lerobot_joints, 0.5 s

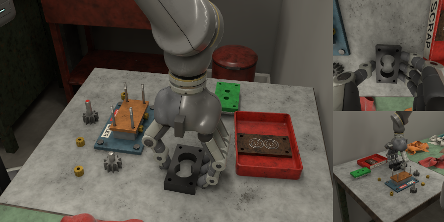R joints 11 49 6 91 -19 46 -17, 656 -69 24, 0 0 -100, 100 6 0, 56, tips 0 -43 176, 30 36 178, 0 36 178, -30 36 178. Torso joints 770. Base. Camera 780 -533 512, -26 75 -60, 95 31 -3
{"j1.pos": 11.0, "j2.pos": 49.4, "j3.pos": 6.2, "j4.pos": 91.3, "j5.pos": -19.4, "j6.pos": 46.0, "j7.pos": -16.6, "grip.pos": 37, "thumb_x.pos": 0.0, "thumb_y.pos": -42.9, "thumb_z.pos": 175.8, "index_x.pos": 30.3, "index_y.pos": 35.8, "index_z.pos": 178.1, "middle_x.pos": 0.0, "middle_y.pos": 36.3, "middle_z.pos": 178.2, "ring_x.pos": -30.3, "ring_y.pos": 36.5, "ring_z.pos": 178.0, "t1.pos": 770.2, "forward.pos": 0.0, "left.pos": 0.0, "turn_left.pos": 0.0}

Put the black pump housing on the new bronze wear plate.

{"j1.pos": 11.0, "j2.pos": 48.4, "j3.pos": 6.2, "j4.pos": 91.6, "j5.pos": -19.6, "j6.pos": 47.0, "j7.pos": -17.0, "grip.pos": 24, "thumb_x.pos": 0.0, "thumb_y.pos": -10.2, "thumb_z.pos": 165.5, "index_x.pos": 30.3, "index_y.pos": 18.7, "index_z.pos": 173.6, "middle_x.pos": 0.0, "middle_y.pos": 17.7, "middle_z.pos": 173.6, "ring_x.pos": -30.3, "ring_y.pos": 17.6, "ring_z.pos": 173.6, "t1.pos": 770.2, "forward.pos": 0.1, "left.pos": 0.0, "turn_left.pos": 0.0}
